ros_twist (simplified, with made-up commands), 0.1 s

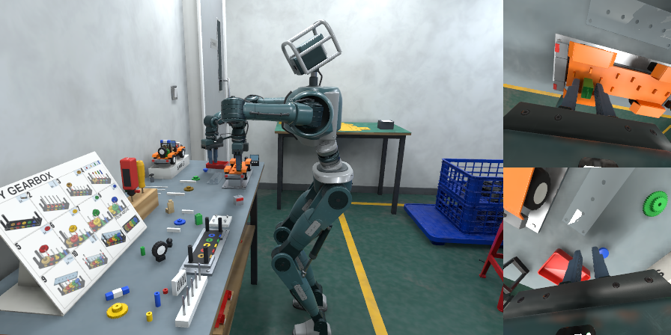R 528 -103 861, 0 0 -100, 65 76 0, 20. L 360 73 883, 0 0 -100, 1 -100 0, 29. Base. Camera 119 1523 1298, 12 -95 -27, -99 -12 -1

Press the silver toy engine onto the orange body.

right_twist: {linear: {x: 0.068, y: 0.000, z: 0.010}, angular: {x: 0.00, y: 0.00, z: -0.26}}
right_gripper: {position: 0.042}
left_twist: {linear: {x: 0.001, y: 0.009, z: 0.149}, angular: {x: 0.00, y: 0.00, z: 0.00}}
left_gripper: {position: 0.029}
cmd_vel: {linear: {x: 0.000, y: 0.000}, angular: {z: 0.00}}
